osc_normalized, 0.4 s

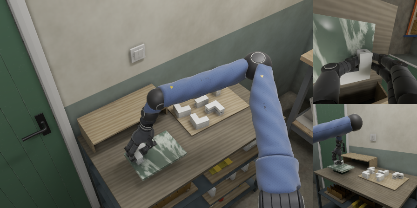R 639 -556 107, 24 21 -95, 67 67 32, 25, tips 0 -24 176, 15 24 178, -15 24 178. Base. Camera 339 259 1305, 16 -69 -71, -98 -19 -4

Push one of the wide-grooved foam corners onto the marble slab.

[0.000, 0.000, 0.000, 0.000, 0.000, 0.000, 0.51, 0.000, -0.062, 0.003, 0.000, 0.057, 0.003, 0.000, 0.057, 0.003, 0.000, 0.000, 0.000]
